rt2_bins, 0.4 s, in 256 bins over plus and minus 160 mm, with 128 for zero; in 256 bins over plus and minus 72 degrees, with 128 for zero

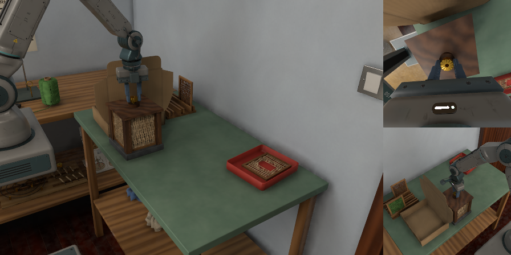R 511 46 215, 1 1 -100, 98 -21 1, 31. Base. Camera 24 -1081 720, 50 74 -46, 84 -55 3

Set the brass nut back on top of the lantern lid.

0 128 128 128 128 130 43 207 128 128 128
